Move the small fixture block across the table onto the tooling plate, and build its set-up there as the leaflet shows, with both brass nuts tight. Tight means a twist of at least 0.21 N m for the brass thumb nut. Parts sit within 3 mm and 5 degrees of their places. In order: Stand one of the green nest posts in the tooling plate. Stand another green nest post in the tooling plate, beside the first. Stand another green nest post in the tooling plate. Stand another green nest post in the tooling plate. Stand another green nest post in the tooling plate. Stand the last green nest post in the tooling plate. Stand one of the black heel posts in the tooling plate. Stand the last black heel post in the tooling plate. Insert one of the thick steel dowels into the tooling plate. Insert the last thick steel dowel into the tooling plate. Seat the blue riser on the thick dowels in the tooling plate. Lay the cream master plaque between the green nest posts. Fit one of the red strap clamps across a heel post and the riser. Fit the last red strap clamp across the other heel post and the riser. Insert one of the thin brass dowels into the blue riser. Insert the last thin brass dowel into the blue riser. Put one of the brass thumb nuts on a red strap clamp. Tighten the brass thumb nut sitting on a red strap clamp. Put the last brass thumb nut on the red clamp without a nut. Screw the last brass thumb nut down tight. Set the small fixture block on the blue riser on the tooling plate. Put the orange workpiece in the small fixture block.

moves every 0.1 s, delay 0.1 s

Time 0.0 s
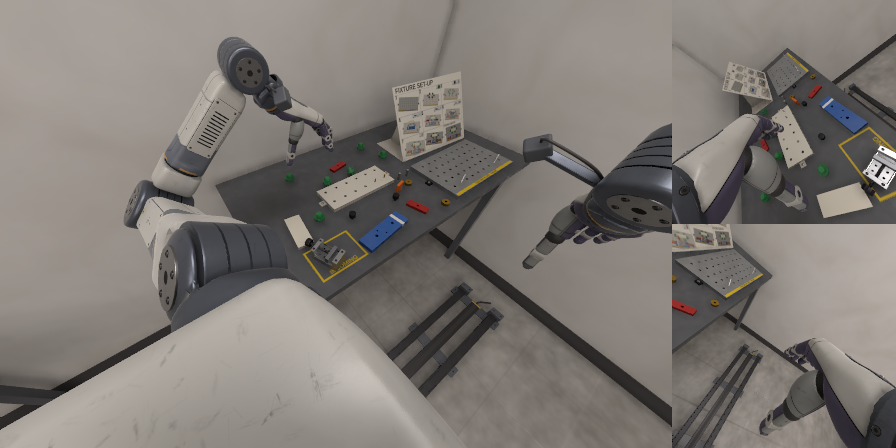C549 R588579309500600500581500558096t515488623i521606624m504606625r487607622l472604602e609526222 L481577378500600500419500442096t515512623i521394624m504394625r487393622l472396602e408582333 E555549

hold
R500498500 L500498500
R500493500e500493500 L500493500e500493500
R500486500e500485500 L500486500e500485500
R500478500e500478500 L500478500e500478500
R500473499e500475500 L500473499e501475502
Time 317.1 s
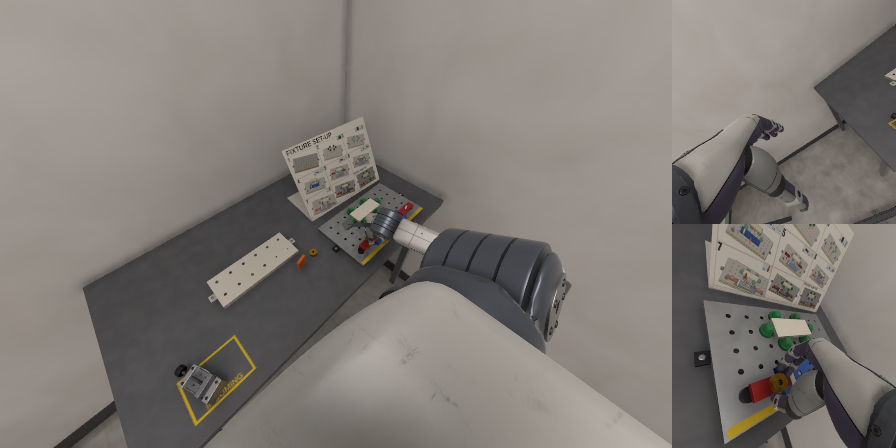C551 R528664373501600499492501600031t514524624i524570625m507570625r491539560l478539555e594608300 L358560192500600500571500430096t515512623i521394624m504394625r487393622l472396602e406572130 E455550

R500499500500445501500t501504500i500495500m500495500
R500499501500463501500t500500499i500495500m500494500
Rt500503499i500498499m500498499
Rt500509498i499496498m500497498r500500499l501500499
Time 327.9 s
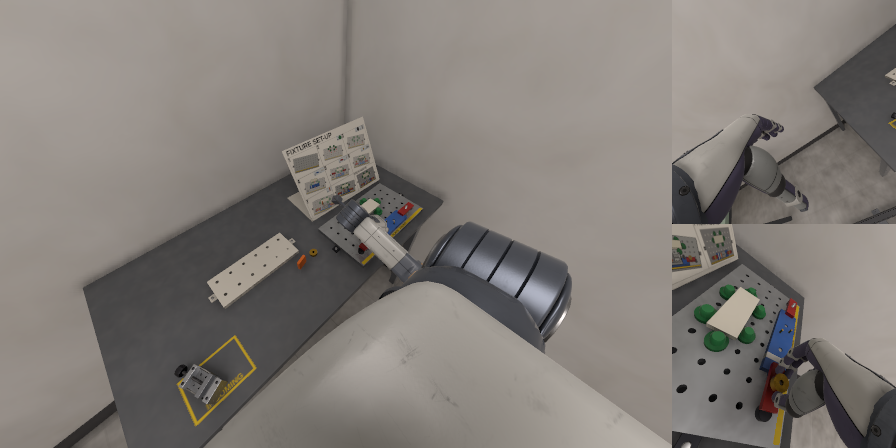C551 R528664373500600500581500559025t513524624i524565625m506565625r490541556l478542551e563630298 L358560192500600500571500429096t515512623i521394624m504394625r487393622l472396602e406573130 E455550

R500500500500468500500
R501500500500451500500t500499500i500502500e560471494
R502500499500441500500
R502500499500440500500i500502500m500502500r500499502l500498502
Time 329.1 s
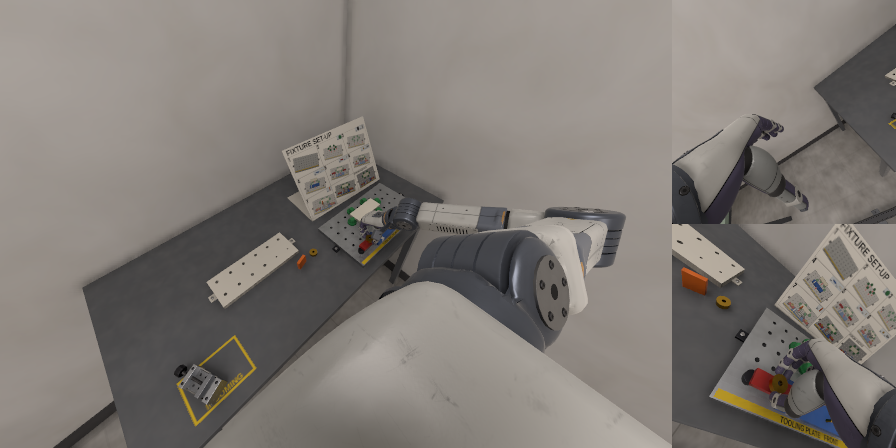C551 R528664373501600500435501576025t516523625i524563625m507562626r490540566l479539559e606581313 L358560192500600500571500430096t515512623i521394624m504394625r487393622l472396602e406572130 E455550

R501500500t500510498i499498499m500498498r500500499l500500499
Rt500515497i499496498m499495497r500500497l500500497
Rt500516496i499494498m499493497
R501500501500512500500i499492498m499492497r500500497l501500497e498520486
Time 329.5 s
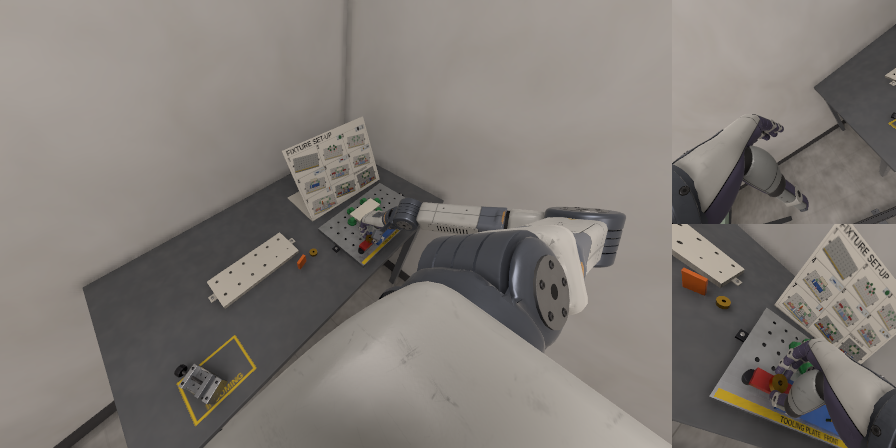C551 R528664373501600500435501576022t517525624i524563625m506562625r490540564l479539557e606581313 L358560192500600500571500430096t515512623i521394624m504394625r487393622l472396602e406572130 E455550

R500501501500532500500r500500497l501501498
R500501501500549500500l501501498
R500501500501557500500t500515496m500493497r500500497l500500498e459579461
R500501501501561500500
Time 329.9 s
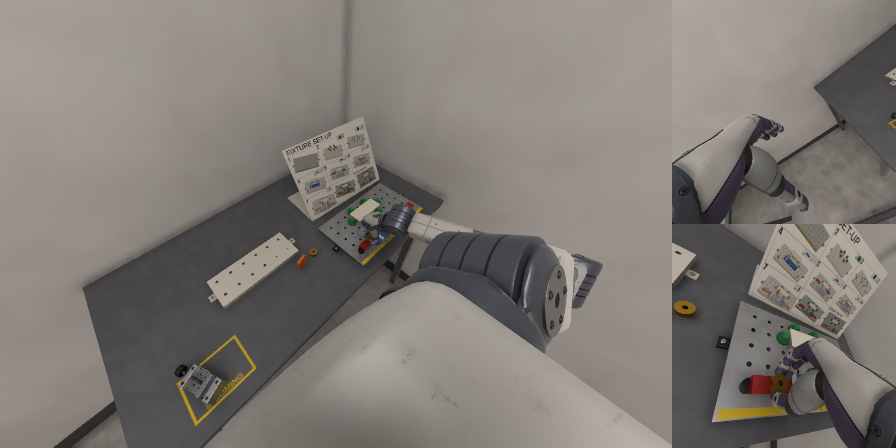C551 R528664374500600499474501597021t516525624i524562625m506562625r490540561l479540555e602597303 L358560192500600500571500430096t515512623i521394624m504394625r487393622l472396602e406572130 E455550

R499501501500562499500r500501497l500500498
R499501501500562499500e430552498
R499501500500562499500
R498500500500552500500t502509498i499497499m500495498
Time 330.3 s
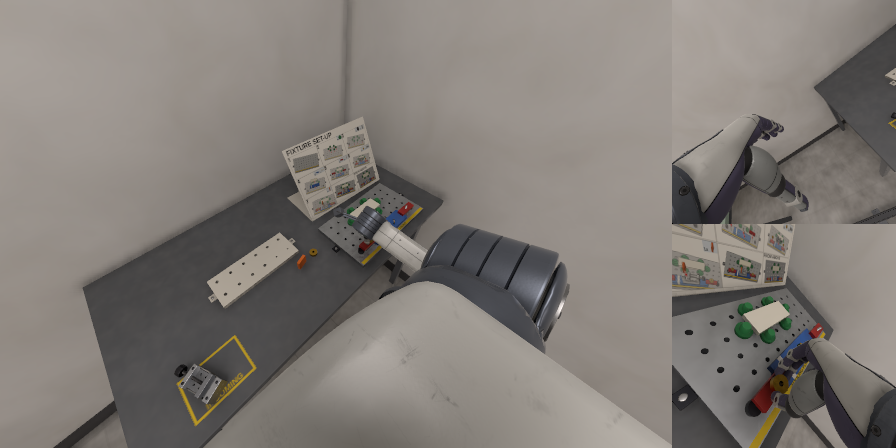C551 R528664374500600500554500584021t514525624i524561625m506562625r490541558l479540553e579623295 L358560192500600500571500430096t515512623i521394624m504394625r487393622l472396602e406573130 E455550

R498500500500531500500t501501500i500499500m500499500r500500501
Rt501498500i500502500m500501500l500500501
R499499500499498499500t501495500i500503500m500502499
R499499500499487500500t501494500i500509500m500507499r500499501l500500501e517494502
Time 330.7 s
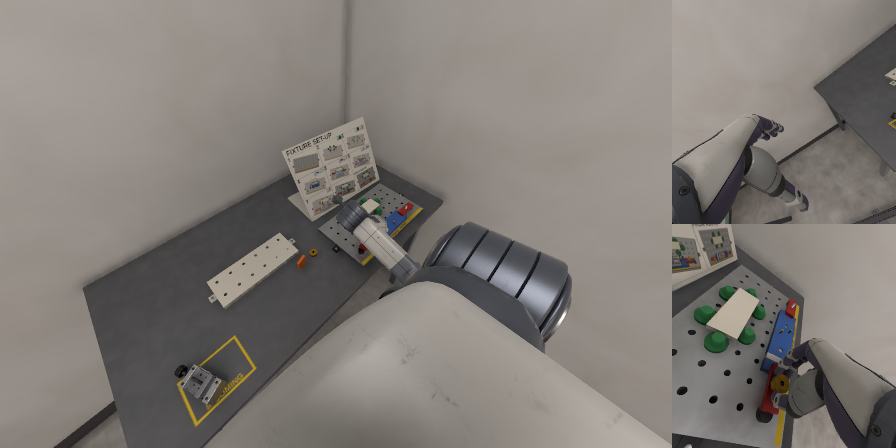C551 R528664373500600500581500558025t514524624i524563625m506565626r491541559l479540553e562630297 L358560192500600500571500430096t515512623i521394624m504394625r487393622l472396602e406573130 E455550

R500500501500467500500t501498500i500509500m500506499r500499504l500500502
R501501501500450500500t501501500i500505500m500505500
R502500500500441500500m500501500r500500504e569458496
R501499500500440500500r499501503l500500502
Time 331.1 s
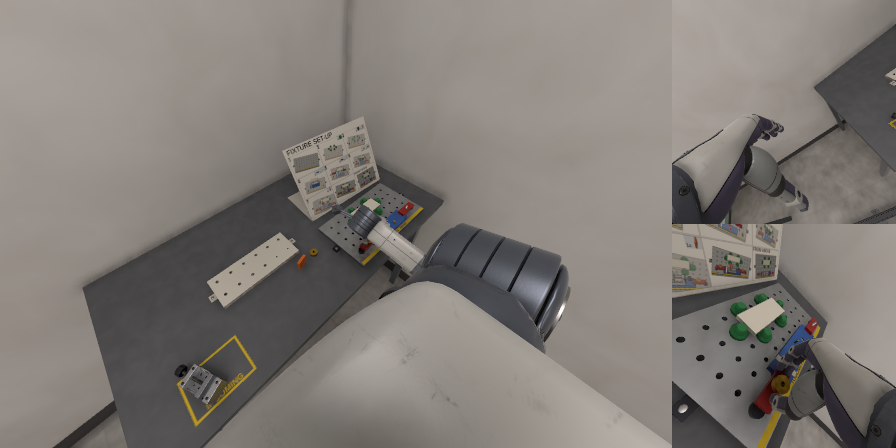C551 R528664374500600500554500584035t515521624i524571625m506571625r491540562l479540555e575625296 L358560192500600500571500430096t515512623i521394624m504394625r487393622l472396602e406572130 E455550

R500499499500439501500r500500502
R500500500500440501500t500504500i500495500m500495500r500500502l500499504e554429524
R500500500500441501500
R500499501500448501500i500494500m500495500
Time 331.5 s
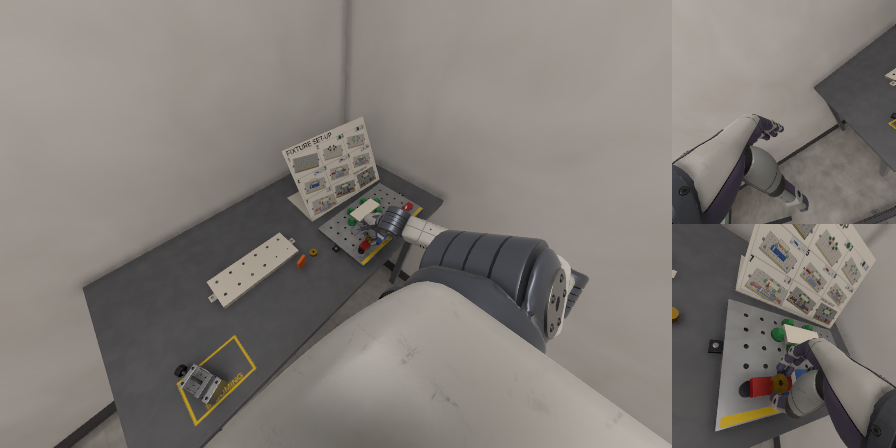C551 R528664374502600499468501595030t515524624i524568626m506569625r490540565l478539558e599603300 L358560192500600500571500430096t515512623i521394624m504394625r487393622l472396602e406572130 E455550

R500498501500467501500t500498500i500494500m500495500
R499499502500486501500i500497500m500495500
Ri499500499m500495500
Rm500495500
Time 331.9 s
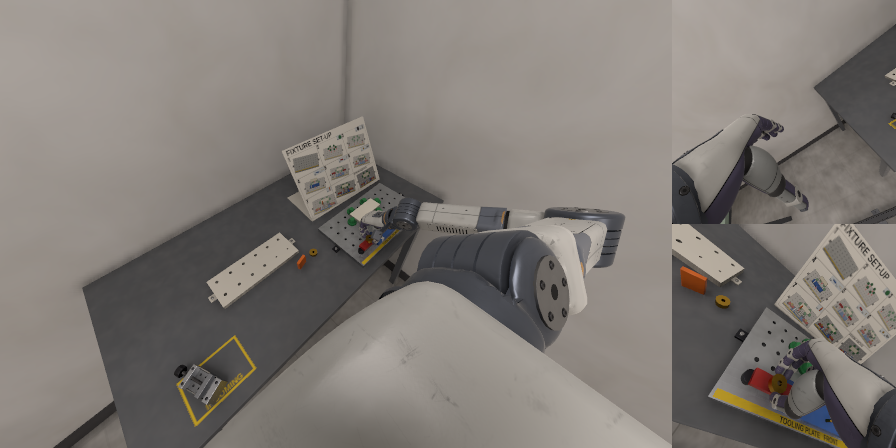C551 R528664374501600500435501576026t515522624i524563626m506563625r490540566l478539559e606581313 L358560192500600500571500430096t515512623i521394624m504394625r487393622l472396602e406572130 E455550

Ri500499500m501500500
Rt500507499i500496500m500498499
Rt500511498i499494499m500496497r500500497l501500497
R501500499500513500500
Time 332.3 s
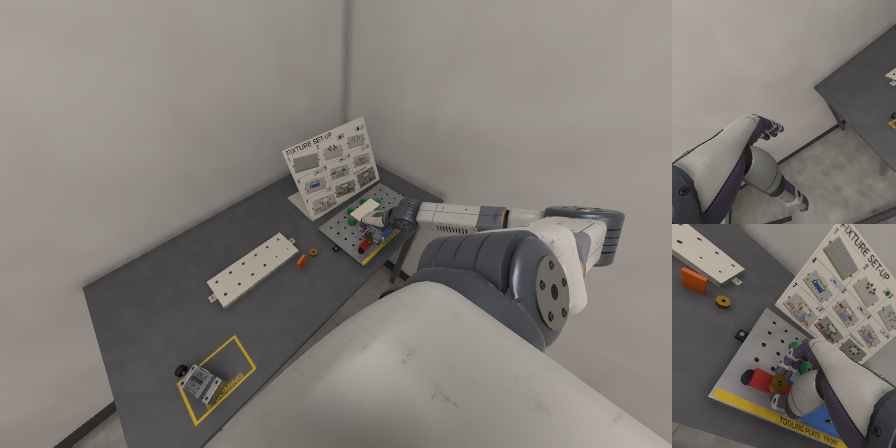C551 R528664374501600500435501576025t515523624i524563625m507562626r490540566l478539559e606581314 L358560192500600500571500430096t515512623i521394624m504394625r487393622l472396602e406572130 E455550

R500500500500532500500r500500497
R500501500500549500500i500494498m499494498r500500497l501501498e474577453
R500501500500557500500t501511498l501501498
R499501500501560500500t502512498i499493499m499493498r500500497l500500498
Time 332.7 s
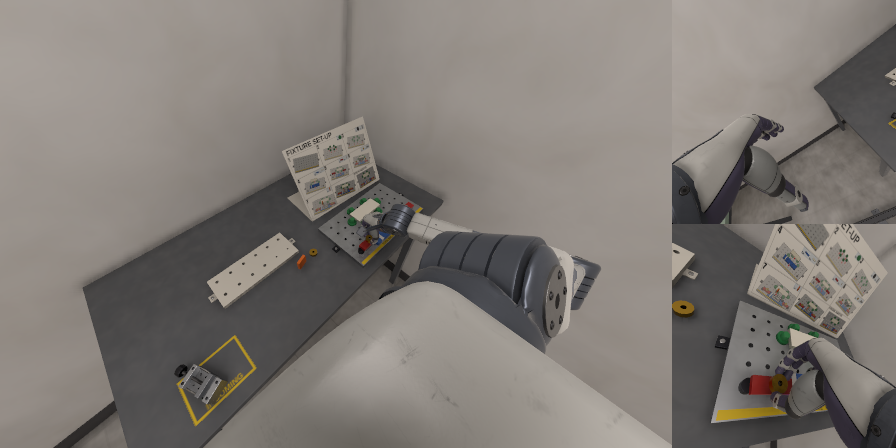C551 R528664374500600499474501597023t514524624i524562625m506562625r491540561l479540556e601598302 L358560192500600500571500430096t515512623i521394624m504394625r487393622l472396602e406573130 E455550

R499500500501562499500t503514497i498493498m500492497r500500497l500500498e436563487
R498500500500563499500l500500498
R498501500500562499500t504514497r499501498l500501498e427542508
R497500500500553500500t503509498i500496499m500496498r500500499l500500499
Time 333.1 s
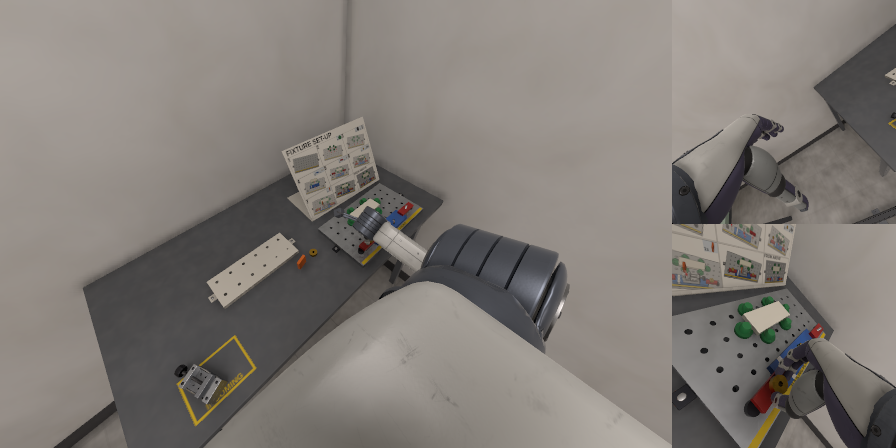C551 R528664374500600500554501584022t513524624i523561625m506562625r491540558l479540553e579623295 L358560192500600500571500430096t515512623i521394624m504394625r487393622l472396602e406573130 E455550

R497500500500530499500t501501500i500499500m500499500r500500501l500500501
R497499501500510500500t500498500i500502500m500501500
R498499501500498500500t500495500i500504500m500502499
R499499501500487500500t500494500i500504500m500503499
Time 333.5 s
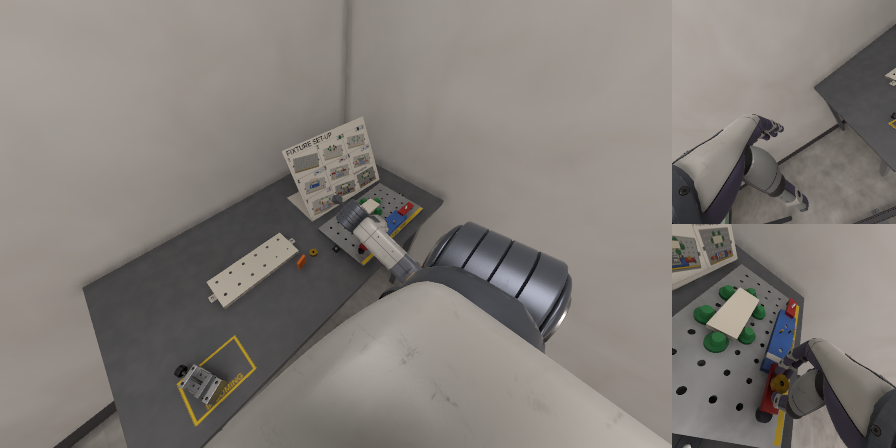C551 R528664373500600500581500559025t513524624i524563625m506566626r490540559l479540553e562630297 L358560192500600500571500430096t515512623i521394624m504394625r487393622l472396602e406572130 E455550

R500500501500467499500t500498500e540483496
R501501500500450499500t500501500
R502501500499442500500t501502500i500504500m500503500r500500501l500500501
R501500500499440501500t501502500r500500503l500500503e568449503
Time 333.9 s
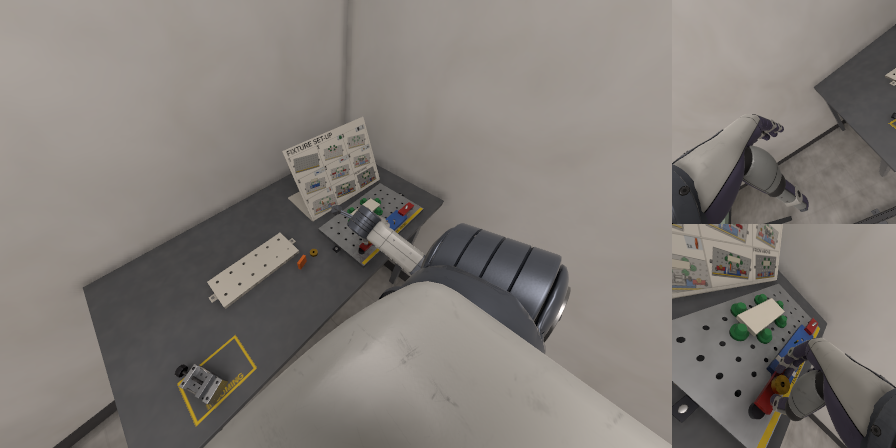C551 R528664374501600500546500589031t513521624i524567626m506568625r490540559l479540554e575625296 L358560192500600500571500430096t515512623i521394624m504394625r487393622l472396602e406573130 E455550

R500499500500438501500r500500504
R500499500500440501500t501505501i500494500m500495501r500500506l500499505
R500499500500442501500i500494500m500495501e544420538
R500499501500448501500t501499500i500494500m500495500
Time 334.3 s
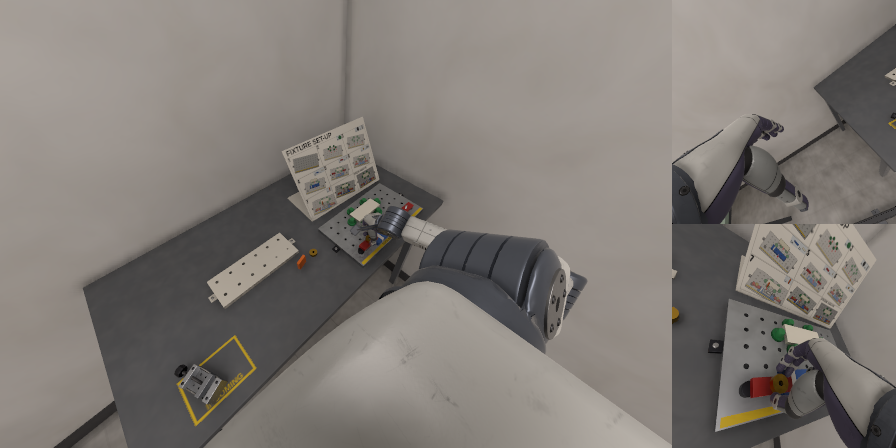C551 R528665374501600499478501597031t514523624i524569626m506569625r491540564l478540557e598604300 L358560192500600500571500430096t515512623i521394624m504394625r487393622l472396602e406573130 E455550

R499499502500467501500i500494500m500493500
Ri500498499m500494499
Rm500494499
Rt500503500i499497499m500499499
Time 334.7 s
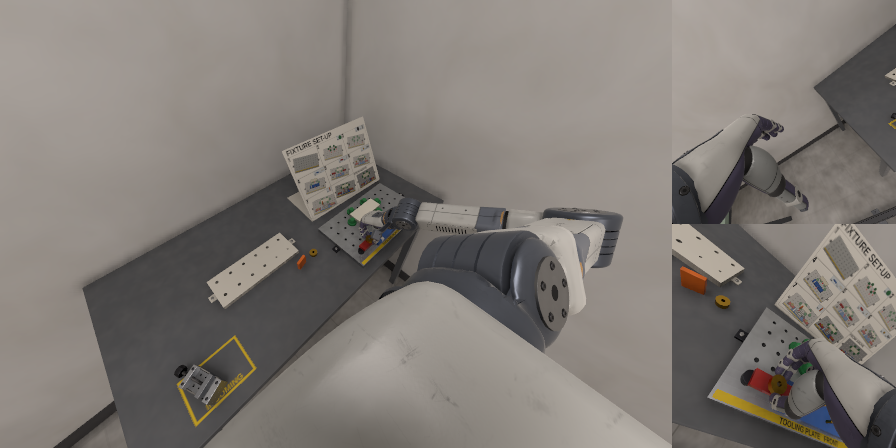C551 R528664374501600499435501576025t515521624i524563625m506561626r491540566l478539560e605581313 L358560192500600500571500430096t515512623i521394624m504394625r487393622l472396602e406573129 E455550

Rt500508499i499495500m500497499r500500499l501500499
Rt500510498i499494499m500496498r500500497l501500497
Rt500510498i499493498m500494497
R501500499500513500500r500500497l501500497
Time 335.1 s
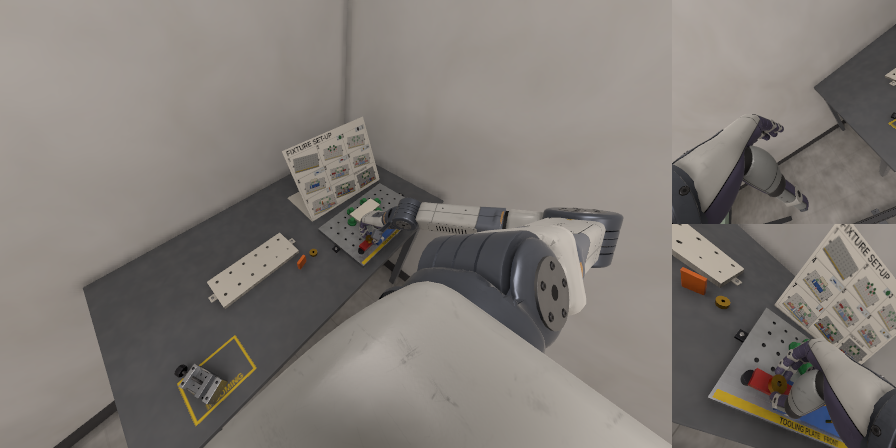C551 R528664374501600500435501576023t515523624i524562626m506561626r491540565l479539559e605581314 L358560192500600500571500430096t515512623i521394624m504394625r487393622l472396602e406573130 E455550

R501501499500533500500r500500497l501500497
R501501499500551500500t501510498
R500501499501558500500t502511498i499493498m499494498r499500497l500500498e456579461
R499501499501561499500t503512498i498492498r499500497l500500498
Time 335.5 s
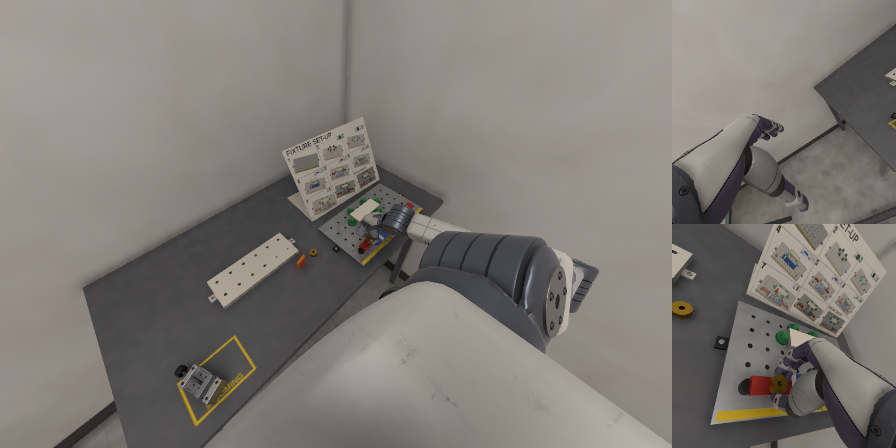C551 R528664374500600499476501597022t514524624i524561625m507560625r491540561l480539555e601599302 L358560192500600500571500430096t515512623i521394624m504394625r487393622l472396602e406573130 E455550

R499501500500562499500t504514497i498491497m499493497l500500498
R498501500500563500500r500501498l500501498e428552499
R498501500500562500500r500501498
R497500500500551499500t503508499i499496499m500496499r500500499
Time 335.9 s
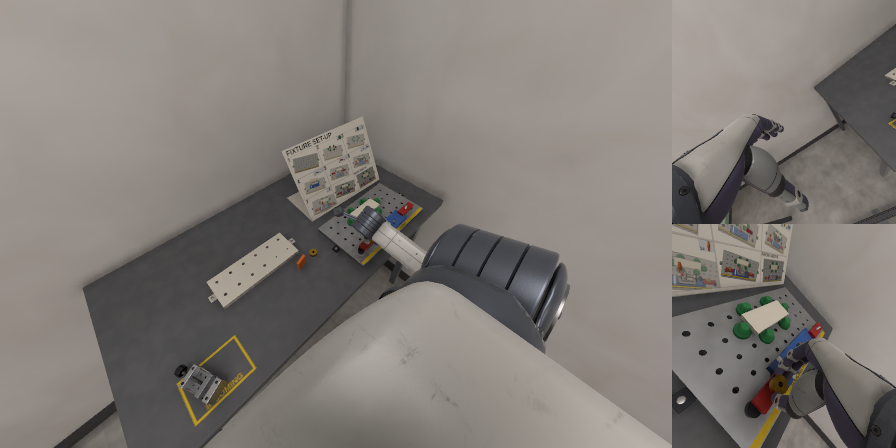C551 R528664374499600500547501588021t513524624i524560625m506560625r490540558l479540553e577624294 L358560192500600500571500430096t515512623i521394624m504394625r487393622l472396602e406572130 E455550

R496500500500528499500t501501500i500499500m500499500r500499501l500499501
R496499501500508499500t501497500i500502500m500501500
R497499501500497500500t501495500i500503500m500502499
R498500501499486500500t501494500i500509500m500508499r500500502l500500502e518493500
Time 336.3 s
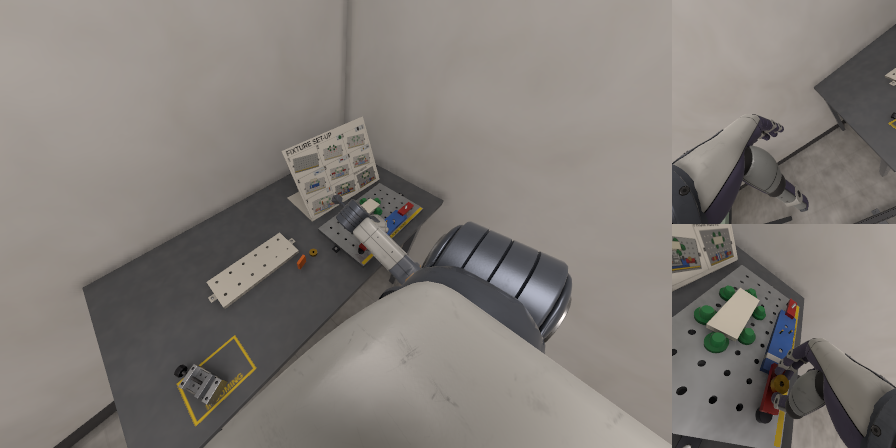C551 R528664374500600500581500559026t513523624i524563626m505564626r490539559l478539553e561631296 L358560192500600500571500430096t515512623i521394624m504394625r487393622l472396602e406572130 E455550

R500500500499466500500t501498500i500509499m501508498r500500503
R501500501500449500500t502502500i500505499m501507499l500501504
R502500500500440500500i500501500m501502500r500500502l500500503e571458496
R501500500500439500500m500499501r500500502l500500503
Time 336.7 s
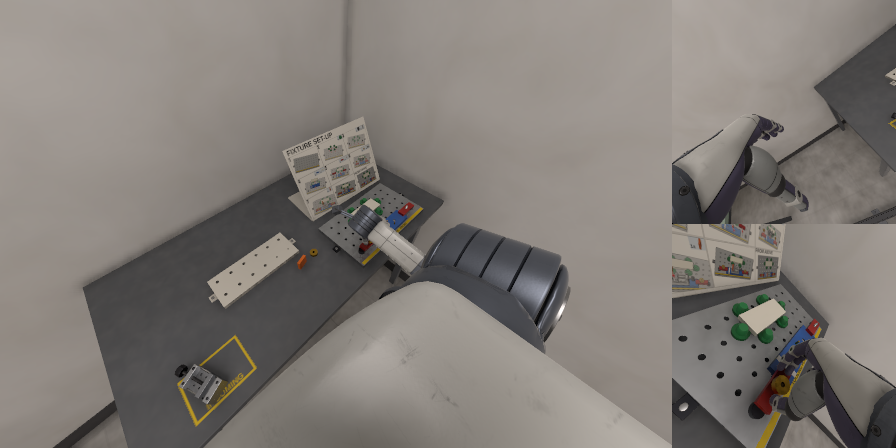C551 R528664374500600499544500590036t514521624i524571625m506573625r490539561l478540556e575625295 L358560192500600500571500429096t515512623i521394624m504394625r487393622l472396602e406573130 E455550

R501500500500439500500t500501500r500500502
R500500500500440501500i500495500m500496500r500501504l501500502e556428525
R500499500500442501500t500499500i500494500m500495500
R500499501500451501500t500499500i500494500m500495500
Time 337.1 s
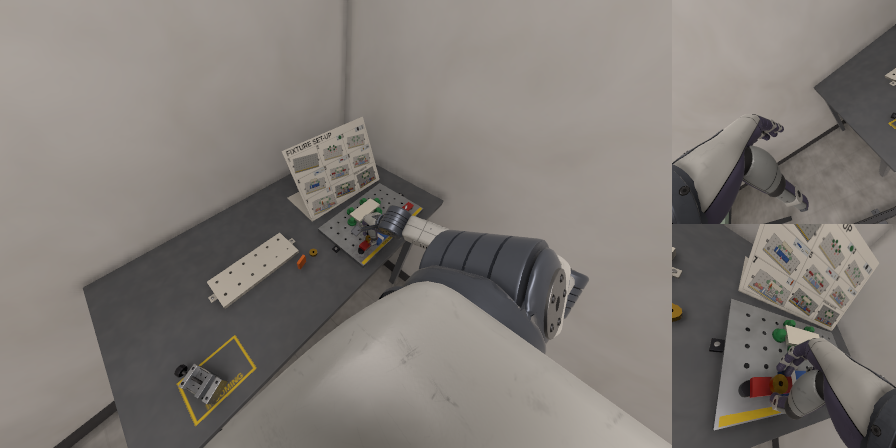C551 R528665374501600499466501594032t515522624i524568626m506570625r490540565l479539559e599603300 L358560192500600500571500430096t515512623i521394624m504394625r487393622l472396602e406573130 E455550

R500499502500470501500i500494500m500495500
Ri500494500m500495500
R500499500500498501500i500494500m500495500
Rm500495500
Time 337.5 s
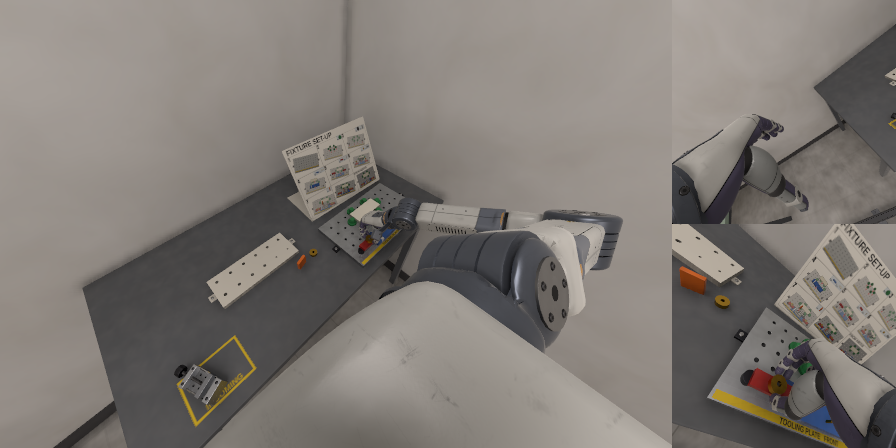C551 R528664374501600500435501576026t515521624i524561626m506563625r490540566l479539559e605582313 L358560192500600500571500430096t515512623i521394624m504394625r487393622l472396602e406572130 E455550

Ri499499499m500495500
Rm500495500
Rt501503500i499495499m500499499
R501501499500514500500t501509499i499492499m500497498r500500498l500500499
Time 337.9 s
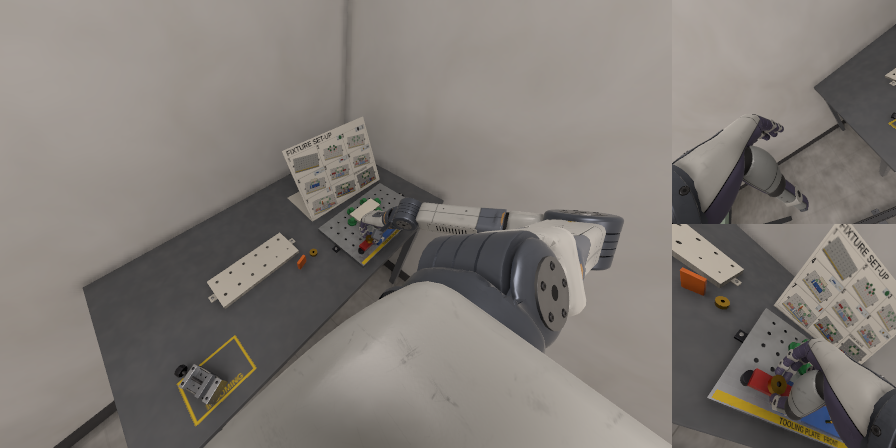C551 R528664374500600500435500576024t515521624i524561626m506559626r490540566l479539559e606582313 L358560192500600500571500430096t515512623i521394624m504394625r487393622l472396602e406572130 E455550

R501502499500535500500t501514498i499490498m500495497r500500497l500500497
R500502499500553500500t501515497i498490497m500494497e469582452
R500501499500559500500t503514497r500500497l501500497
R499501499500562499500m499493497r500500497
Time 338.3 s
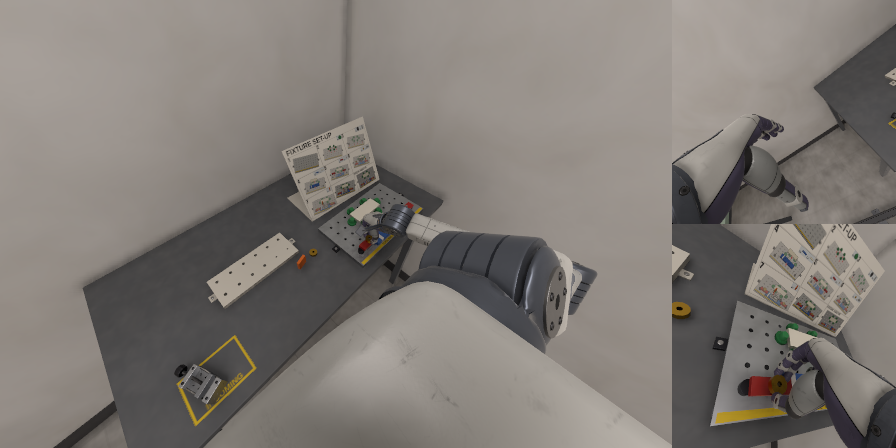C551 R528664374500600500467500595021t513524624i524560626m507559625r490540564l479539557e600600301 L358560192500600500571500430096t515512623i521394624m504394625r487393622l472396602e406572130 E455550

R498501500500563499500r500500497l501501498
R497501500500563499500t505513497r500500497l500500498e427550500
R497501500500563500500
R496501500500549500500t503507499i499495499m500497499r500500499
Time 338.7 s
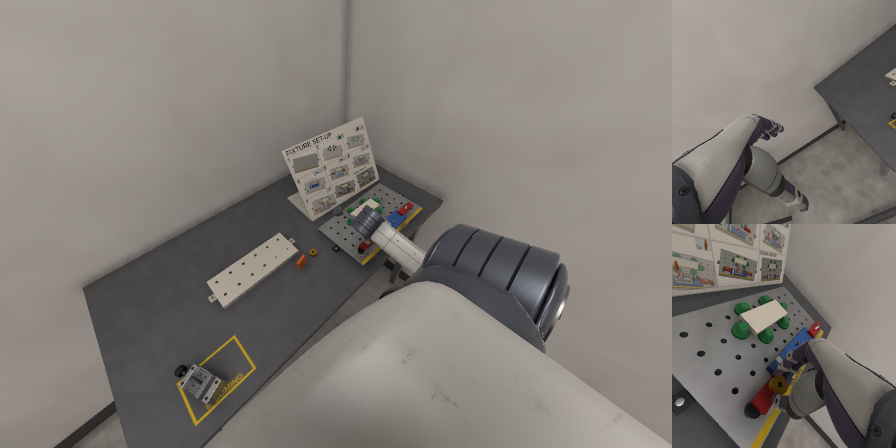C551 R528664374500600500557500582021t512523624i524559626m506559625r491540560l479540554e576625294 L358560192500600500571500430096t515512623i521394624m504394625r487393622l472396602e406573130 E455550

R495500500500527500500t501500500i501500500m500499500r500500501l500500501
R496500501500507499500t501497500i500502500m500501500
R497500501500497499500t501495500i500503499m500502499
R498500501500484500500t501493500i499512499m500508499r500500502l501500502e520493500
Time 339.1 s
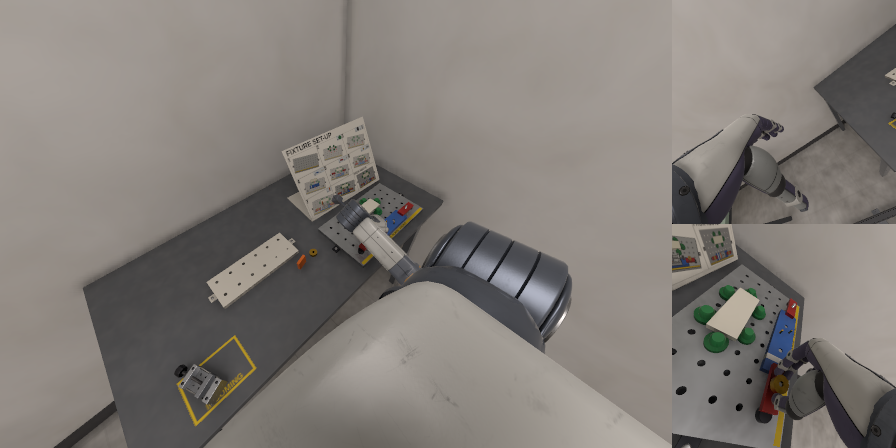C551 R528664374500600500581500559025t512522624i524562627m506563626r491540560l479540554e561631296 L358560192500600500571500429096t515512623i521394624m504394625r487393622l472396602e406573130 E455550

R499500501500464500500t502498501i500512499m501509499l500500503
R500500501500447500500t502503501i500507500m501508499r500500502
R502500500499440500500t502505500i500501500m500503500r500500502e571457497
R502500500500439501500i500498500m500499500l500500502
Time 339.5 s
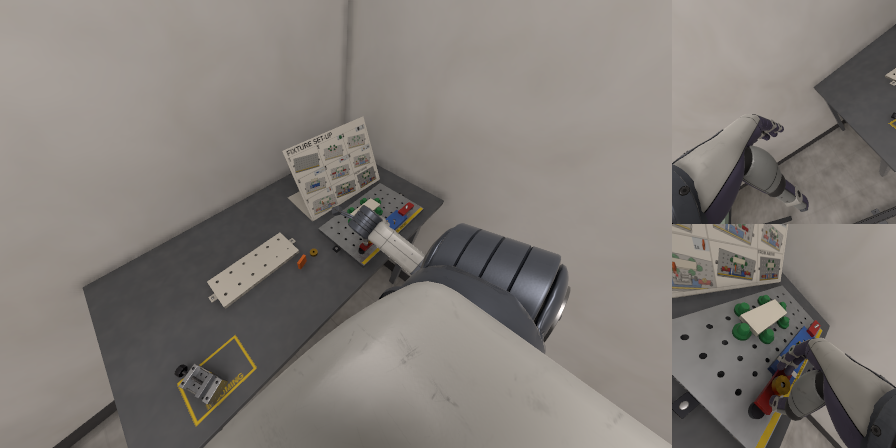C551 R528664374501600500542500591038t514520625i524573626m507573625r491540563l479540557e575625295 L358560192500600500571500430096t515512623i521394624m504394625r487393622l472396602e406572130 E455550

R501499500500439501500r500500502
R500500500500440501500i500494500m500495500r499500503l500499502e555428527
R500499501500442501500t501500500i500494500
R500499502500452501500t500499500i500494500m500496500
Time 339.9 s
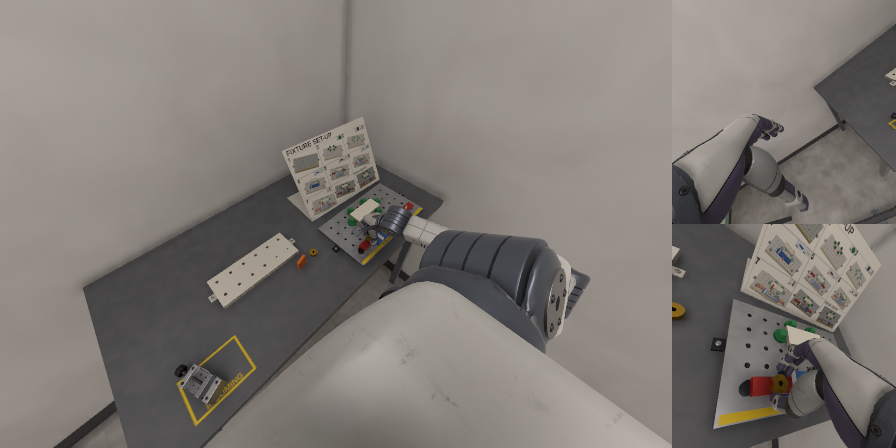C551 R528665374501600499464501593032t515522624i524568626m506569625r490540566l478539559e599603300 L358560192500600500571500430096t515512623i521394624m504394625r487393622l472396602e406572130 E455550

R499498502500472501500i500494499m500495500
R499499501500490501500i500494500
Ri500495500m500495500
Rt500501500i500495500m500495500
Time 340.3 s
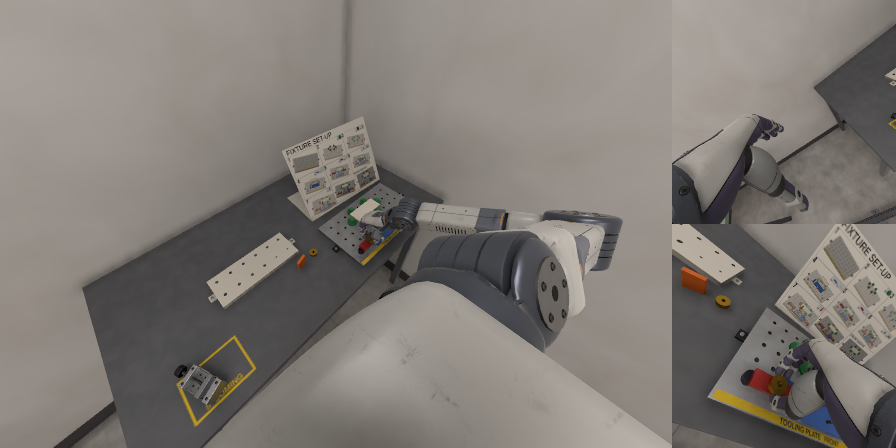C551 R528664374501600499434501575027t515521624i524561626m506564625r490540566l478539560e605582312 L358560192500600500571500430096t515512623i521394624m504394625r487393622l472396602e406572130 E455550

Ri500500499m500495500
Rm500495500
R501500500500501500500t500504500i499496499m500499500
R501500500500517500500t501509499i499493499m500498499r500501498l501501498
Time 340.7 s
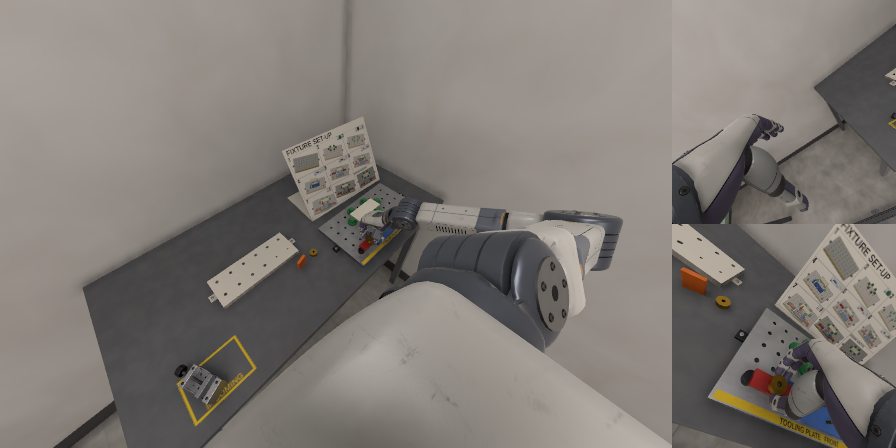C551 R528664374501600500434501575025t515521624i524561625m506560626r490540566l478539560e605582313 L358560192500600500571500430096t515512623i521394624m504394625r487393622l472396602e406572130 E455550

R501501499500537500500t501512498i499492499m500497498r500500497
R500502499500554500500m500496498l501501497e467582452
R500501499501559499500t502512498i498492498m499495498r500500497
R499501500501562499500t503513497i498491497m499494497r500500497l501500498
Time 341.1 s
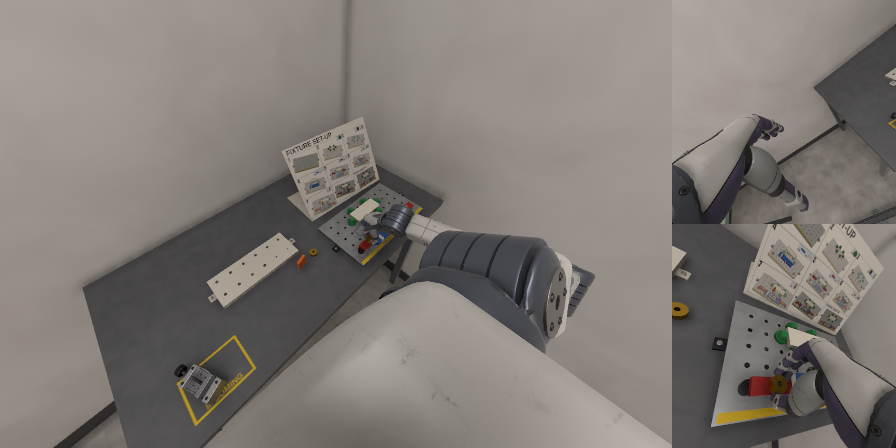C551 R528664374500600499479501598022t513523624i524560626m507560625r490540564l479540557e600601301 L358560192500600500571500430096t515512623i521394624m504394625r487393622l472396602e406572130 E455550

R498501500500563500500t504514497m499493497r500500497l500500498
R497501500500563500500m500494497r500500497l500500498e427548501
R497501500500562500500
R496501500500547499500t503507499i499496499m500497499r500500499
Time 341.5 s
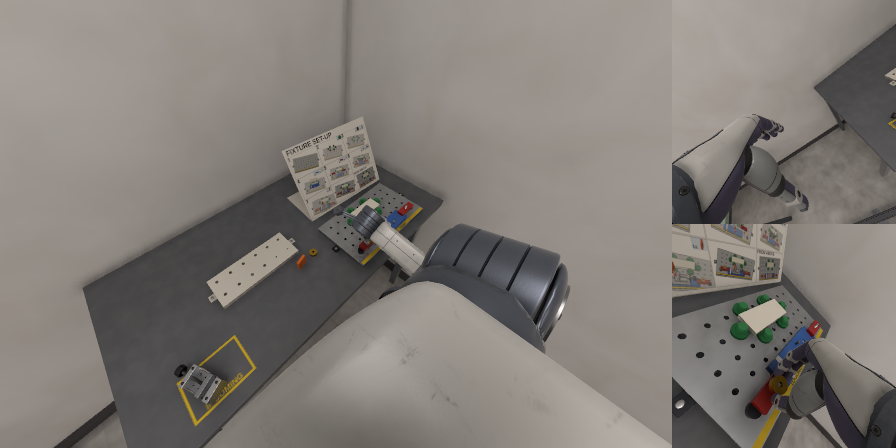C551 R528664374499600500559500581022t512523624i524559626m506560625r490540560l479540554e575625294 L358560192500600500571500430096t515512623i521394624m504394625r487393622l472396602e406572130 E455550

R495500501t501500500i500501500m500499500r500500502l500500501
Rt501497500i500502500m500501500
R497500501500497500500t499494500i500504500m500502499r500500501
R499500500500482500500t500494500i500512499m500507498r500500502l501500501
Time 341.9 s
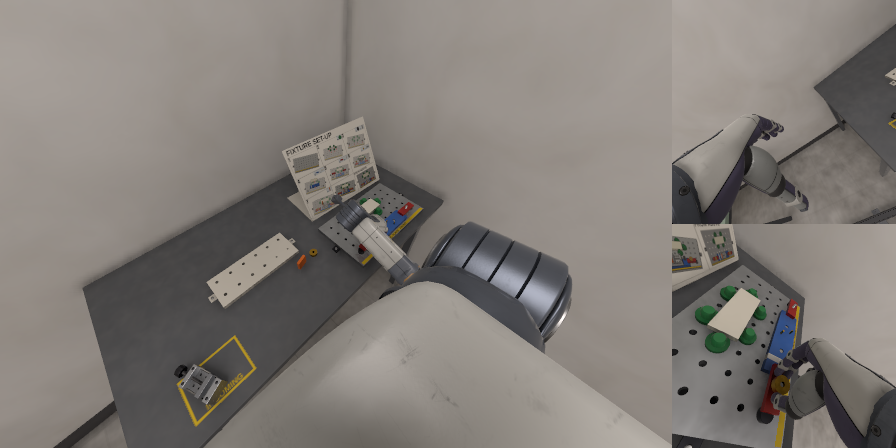C551 R528664374500600500581500559026t513522624i524561626m506564626r490540561l478540555e560631296 L358560192500600500571500429096t515512623i521394624m504394625r487393622l472396602e406572130 E455550

R500500500500461500500t502500500i500510499m500508498l501499502e548481494
R501500500499445500500t502504500r500501503l501499503
R502500500499440500500t502504500i500501500m500502500r500500502e572457499
R502500500500439500500m500499501r500500502l500500502
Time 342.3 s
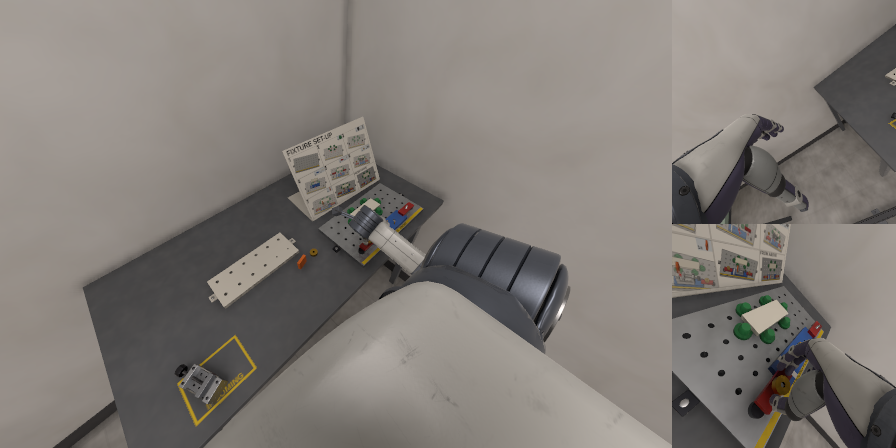C551 R528664374500600499540501592036t514521624i524571625m506572624r490540564l479539558e575625295 L358560192500600500571500430096t515512623i521394624m504394625r487393622l472396602e406572130 E455550

R500499500500439501500t501501500m500501501r500500502
R499499500500440501500t500500501i500496500m500496500l500500501e554426529
R500499501500442501500i500495500m500495500
R500499502500453501500
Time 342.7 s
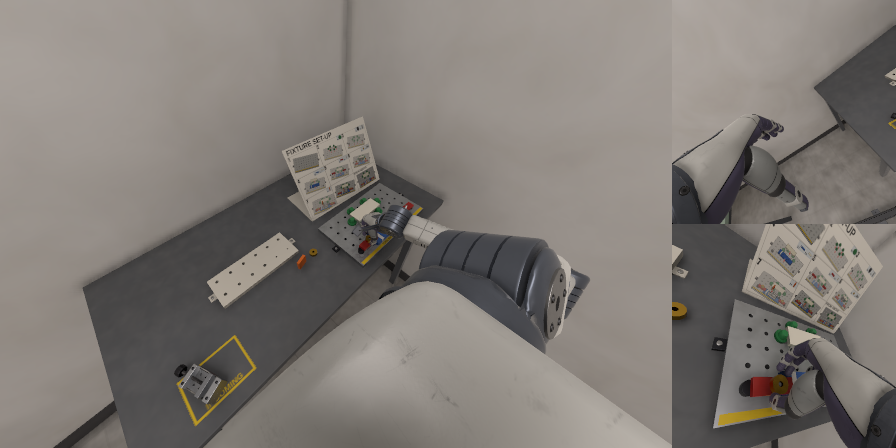C551 R528665374502600499462501592033t515522625i524569625m506570625r490540566l479539559e599603300 L358560192500600500571500430096t515512623i521394624m504394625r487393622l472396602e406573130 E455550

R500499502500474502500t500500499i500495500m500495500
Rt500500499i500495500m500495500
Ri500495500m500495500
Ri500495500m500495500
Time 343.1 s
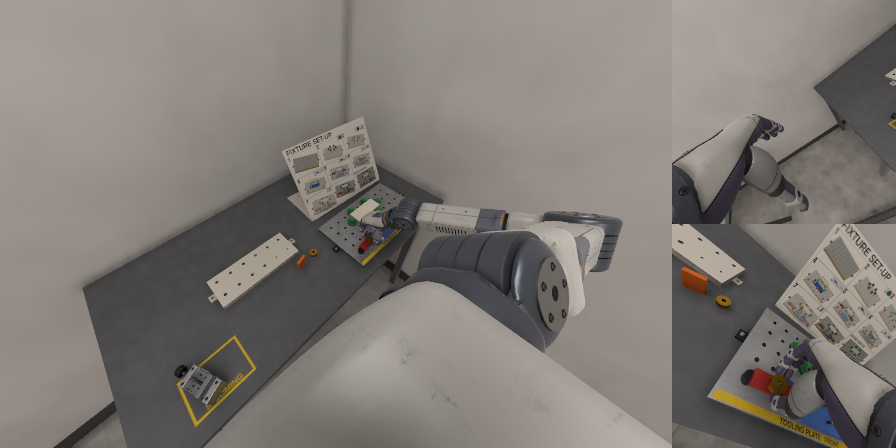C551 R528665374500600500434501575027t515521624i524563625m506564625r490540566l479539559e605583312 L358560192500600500571500430096t515512623i521394624m504394625r487393622l472396602e406573130 E455550

Ri500495500m500495500
Ri499500500m500495500
Rt500504500i499498499m500499499
Rt501510498i499496498m500498498r500501498l500500499
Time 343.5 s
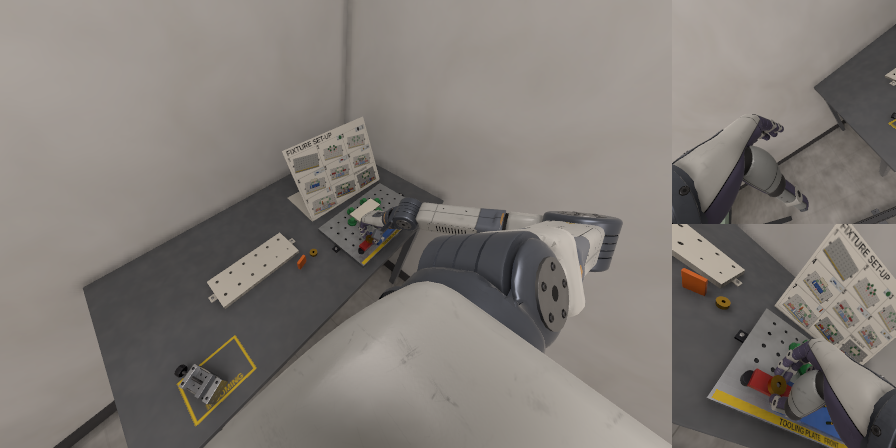C551 R528664374500600500434500575025t515520624i524561626m506559626r490540566l479539559e605583312 L358560192500600500571500430096t515512623i521394624m504394625r487393622l472396602e406573130 E455550

Rt501513498i499494498m500497498r500500497l501500497
R502501499t501511498r500500497
Rt500511498i499493498m500495498r500500497l501501497
Rr500500497l501500497
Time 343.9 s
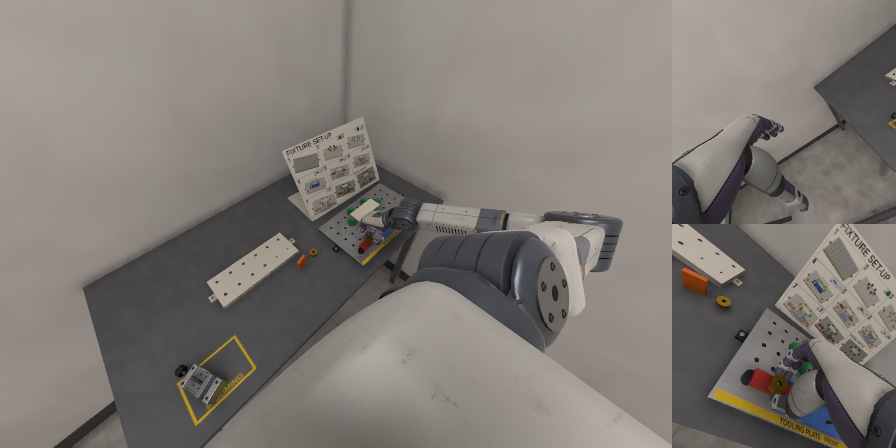C551 R528664374500600500434500575023t515523624i524561625m506560625r490540563l479539557e605583312 L358560192500600500571500430096t515512623i521394624m504394625r487393622l472396602e406573130 E455550

R501501500500500499500t500512498i498492498m500494498r500500497l500500498
Rt501513497m500493497r500500497l500500498
R501501500500502500500t501514497i498491497r500500497l500500498
R501501500500518500500l500501498
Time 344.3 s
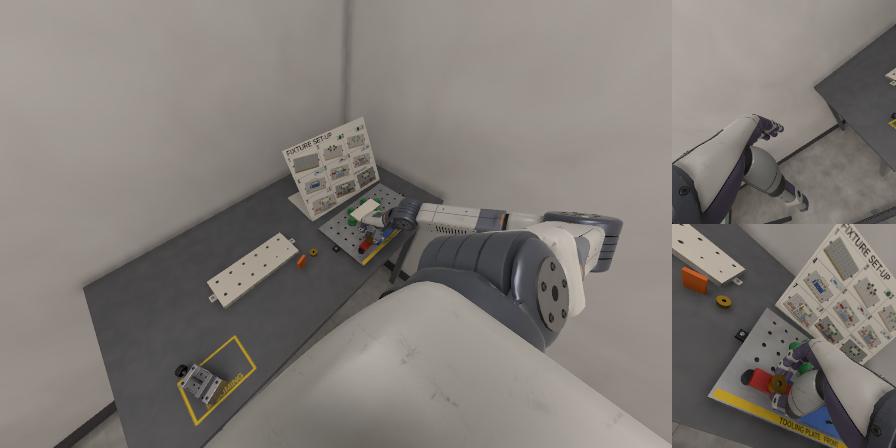C551 R528664374501600500434501575022t515523624i524561626m507560625r491540559l479539554e606583312 L358560192500600500571500430096t515512623i521394624m504394625r487393622l472396602e406573130 E455550

R501502500500537500500m499493497r500501498
R501502500500553500500t500514497l500501499e466580453
R500502499500559500500
R500502500500562499500t501514497r499501499l500501499
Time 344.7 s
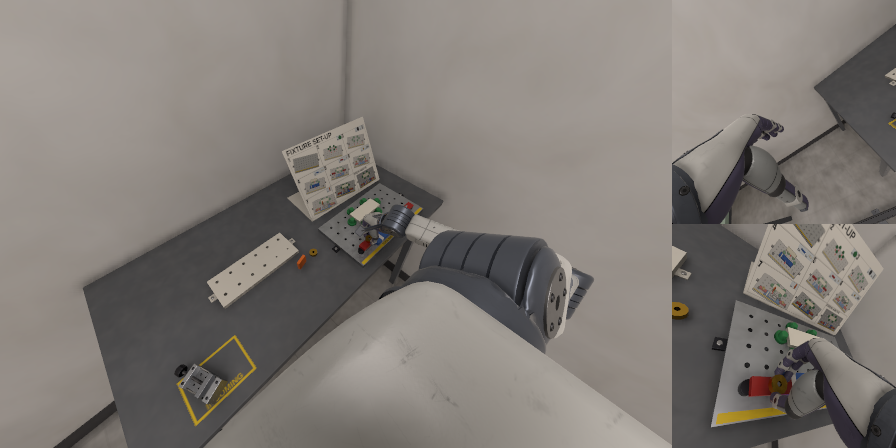C551 R528665374500600500478500598022t514523624i524560625m506560625r491541557l479540552e599602300 L358560192500600500571500430096t515512623i521394624m504394625r487393622l472396602e406573130 E455550

R499502500500564499500e430560489
R498501500500563499500
R498501500500563500500t504514497i499493498r500501499
R497501500500547500500t502507499i500497499m500497499r500501500
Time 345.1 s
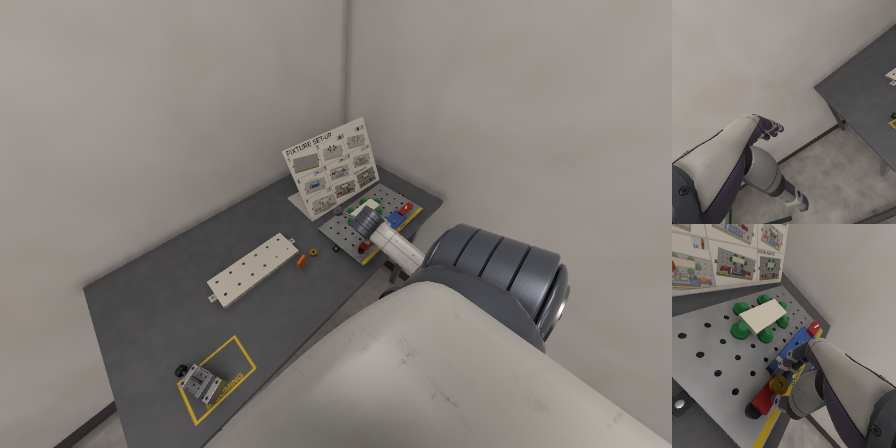C551 R528665374500600500558500581022t512523624i524559625m506560625r490541556l478541551e575626294 L358560192500600500571500430096t515512623i521394624m504394625r487393622l472396602e406573130 E455550

R496500500500525499500t501500500i500501500m500499500r500499500
R497500500500506499500t501497500i500503500m500501500r500499500e494501505
R498500500500497500500t501494500i500504500m500502499
R499500500500482500500t501495500i500510500m500507499r500499502l500499502
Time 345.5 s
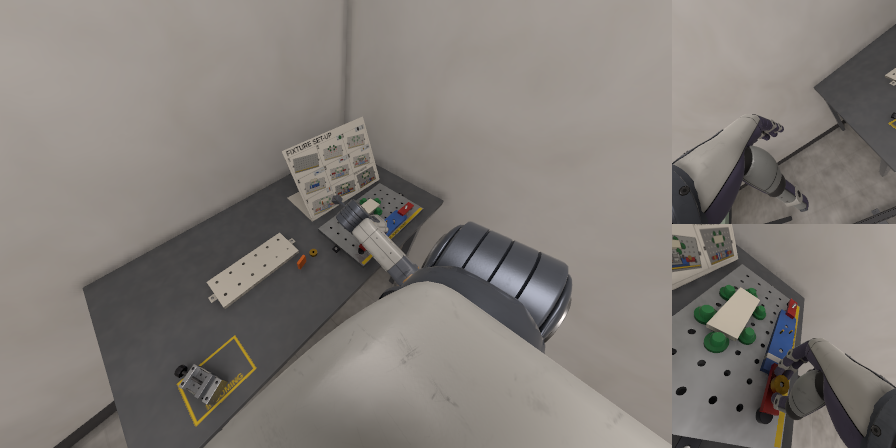C551 R528665374500600500581500559025t512523624i524561625m506564626r490541556l478541551e560632295 L358560192500600500571500430096t515512623i521394624m504394625r487393622l472396602e406572130 E455550

R499500501500461500500t501500500m500508499r500499506l500499503
R500499501500445500500t502503501r500499505l501497504e566469493
R501499500499440500500m500502500l501499505
R501499500500439501500t501502500r500500502e570447506
